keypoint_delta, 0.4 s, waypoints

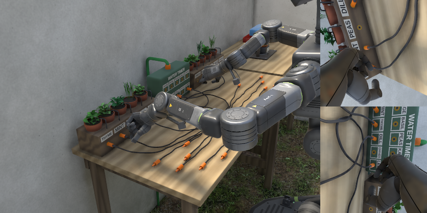R 215 640 1541, -5 73 68, -99 3 -11, 11, tips 17 29 106, 17 65 108, 6 44 74, -10 41 66, -21 39 60. L -149 643 1024, -68 65 -33, 22 -25 -94, 11, tips 17 -28 107, 18 -66 108, 6 -43 74, -10 -40 66, -21 -39 60. Base. Camera 1524, -3 44 90, 100 6 0

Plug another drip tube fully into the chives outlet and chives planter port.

R558505567570502473565500503t500500500i500500500m500500500r500500500l500500500 L515497505553515462523506459t500500500i500500500m500500500r500500500l500500500 B500500500
